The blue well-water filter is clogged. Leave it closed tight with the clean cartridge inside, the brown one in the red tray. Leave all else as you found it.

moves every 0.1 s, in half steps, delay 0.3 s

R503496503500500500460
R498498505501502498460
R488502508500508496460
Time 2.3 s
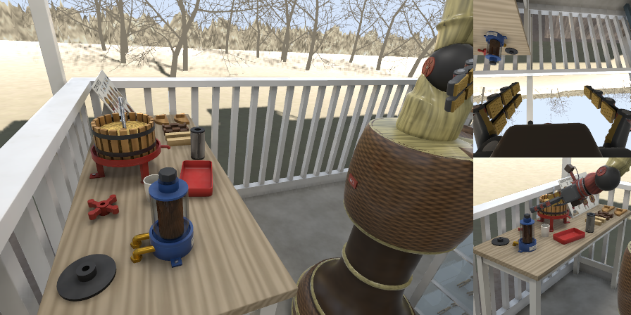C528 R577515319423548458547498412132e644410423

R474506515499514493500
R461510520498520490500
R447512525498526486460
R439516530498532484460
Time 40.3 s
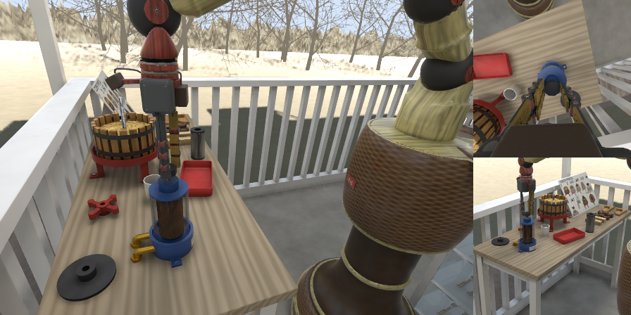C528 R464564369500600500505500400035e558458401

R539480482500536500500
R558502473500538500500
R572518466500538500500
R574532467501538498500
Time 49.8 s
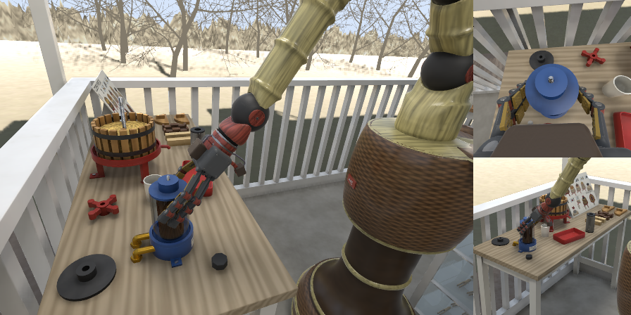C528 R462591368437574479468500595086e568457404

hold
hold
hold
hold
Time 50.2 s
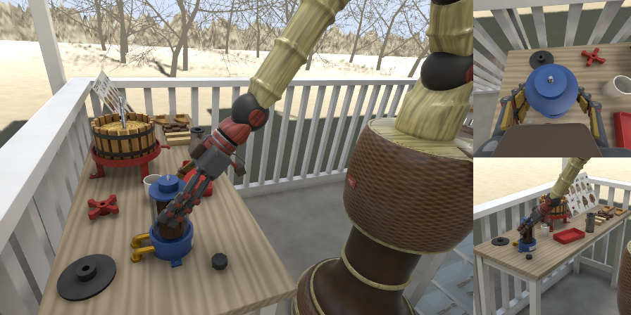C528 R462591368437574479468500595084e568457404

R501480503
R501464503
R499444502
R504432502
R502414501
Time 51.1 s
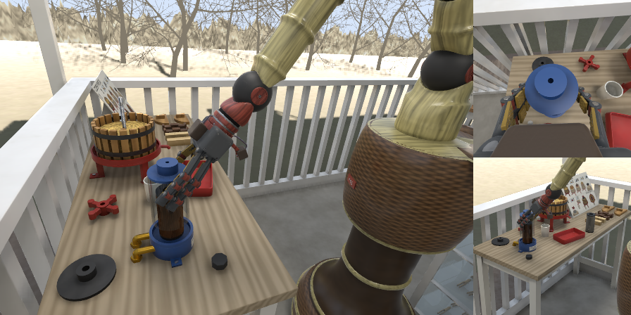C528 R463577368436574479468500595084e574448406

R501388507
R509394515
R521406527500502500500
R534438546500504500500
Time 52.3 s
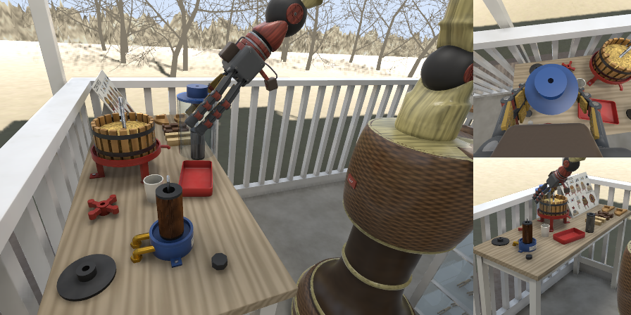C528 R478545387435574483475500597084e598423419

R518600523500502500500
R511604514
R508600508
R505590502
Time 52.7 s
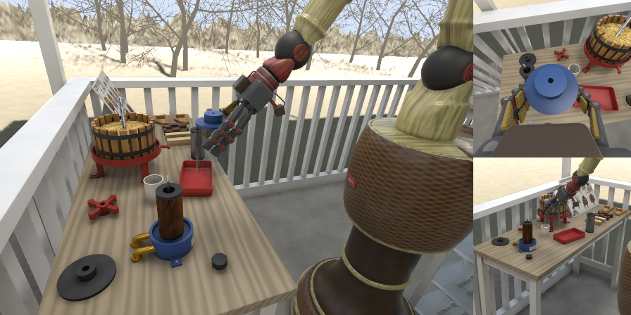C528 R485563397435574486479500598084e592429420

R505576502
R504554502
R504532502
R504512502
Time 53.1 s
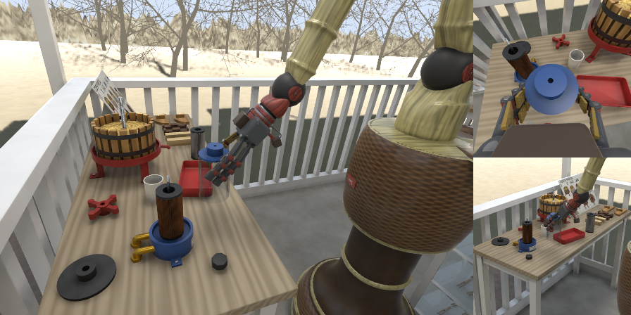C528 R486585399435575486480500598084e580441418

hold
hold
hold
R502504501500502500500
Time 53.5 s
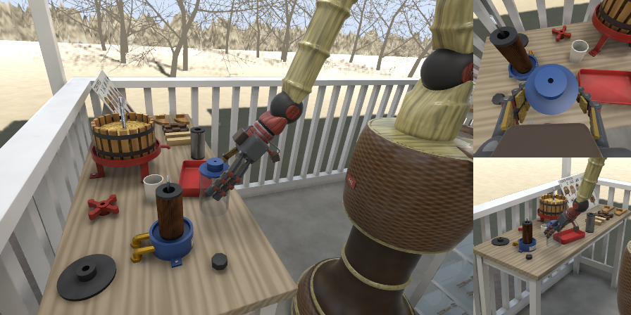C528 R486594399435575486480500598084e575448417

R502514501
R504522502
R504522502499500502500
R504518502
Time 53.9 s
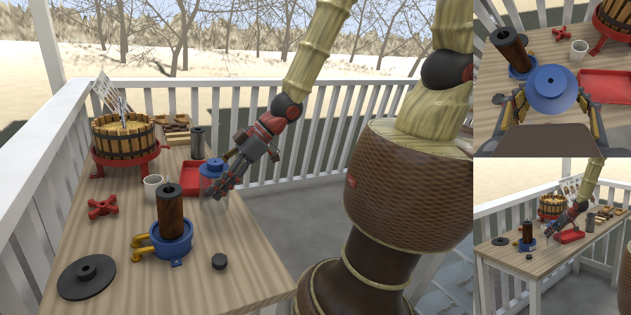C528 R486595399435575487480500598084e574448417

R504514502
hold
hold
hold
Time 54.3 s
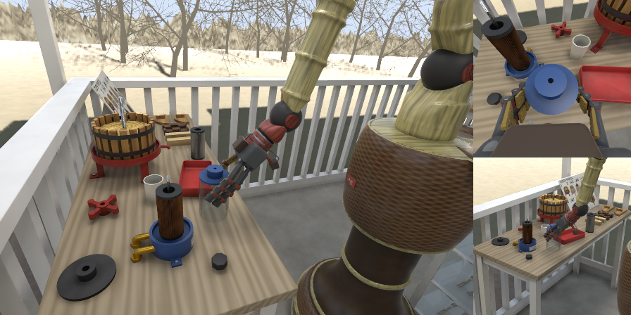C528 R486600399434574487481500598084e572452416

R503500503500500500515
hold
hold
hold
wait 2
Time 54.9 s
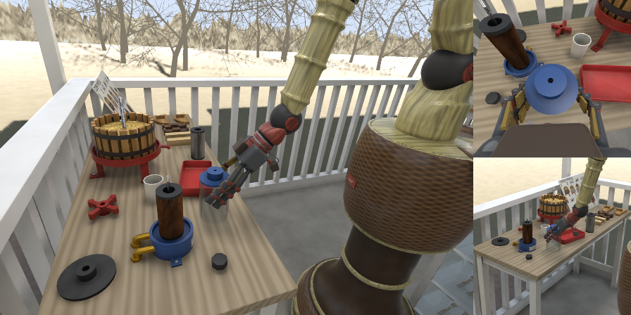C528 R486601398434574487481500598084e571453416

hold
R502494501
hold
hold
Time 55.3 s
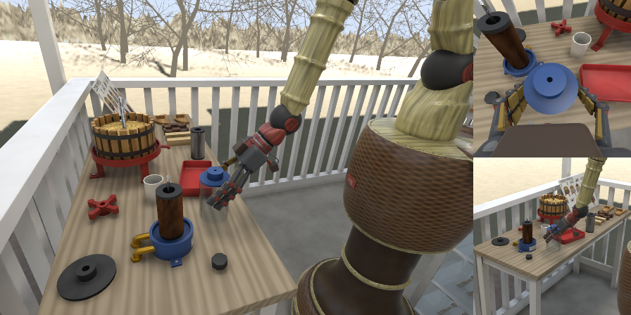C528 R486601399434574487481500598099e571453416

hold
R512486503500500500513
R524472506
R540452509
R547440508500500500489
R536432494500498500500
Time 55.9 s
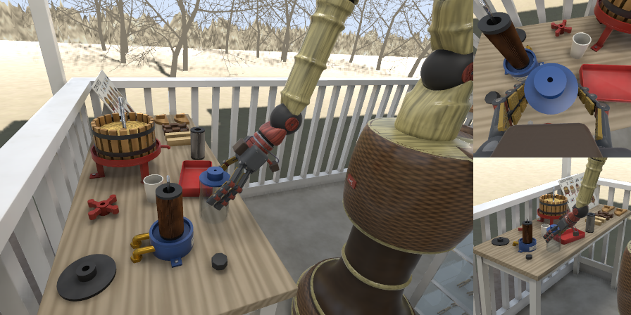C528 R487601399434574487481500598099e572452416

R514430473500494500500
R485430450501490498500
R464434432501490498500
R449438423499490497500
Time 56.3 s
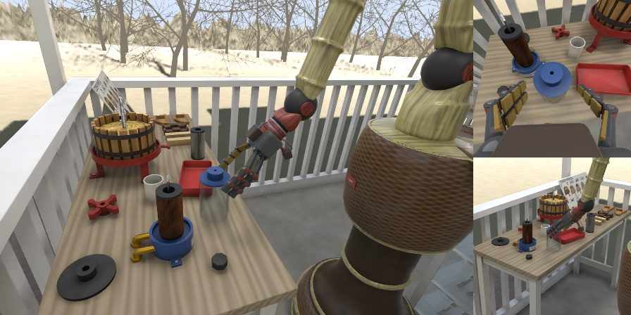C528 R495590399434574487480500598112e581442417

R446448424498490499500
R445464432500490500500
R450484445500492500500
R460498463
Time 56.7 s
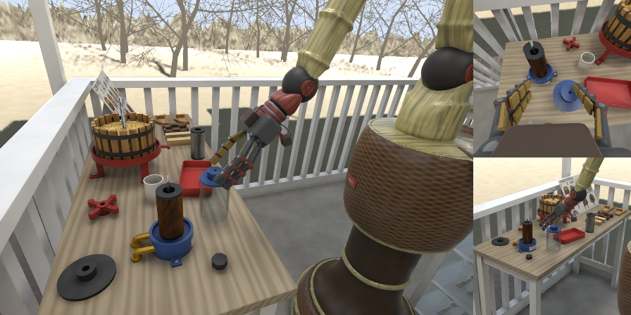C528 R489577386436575483474500596092e586436414

R475508482
R490506493
hold
hold
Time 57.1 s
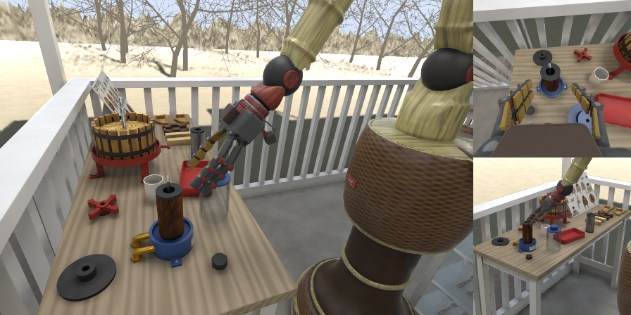C528 R478573374437575480469500595089e582438409

hold
R496504500
R486516498
R475530493
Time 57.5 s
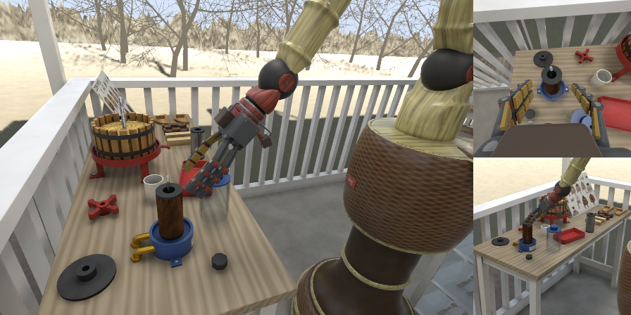C528 R476574373437575479469500595089e581439409

R465538489500498500500
R462544488
R462546488500498500482
R467538490
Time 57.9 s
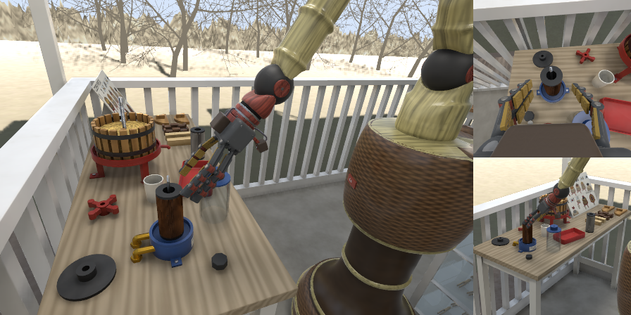C528 R473578372437575479469500595089e577443407

R475528493
R482518496
R488514497
R496506500
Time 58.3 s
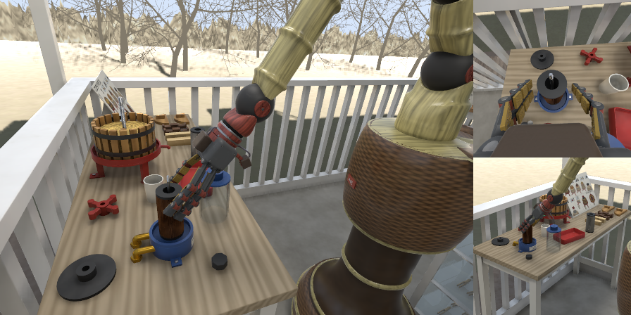C528 R465588369438576479468500595089e569452405

R500500500
hold
R502496501500500500476
hold
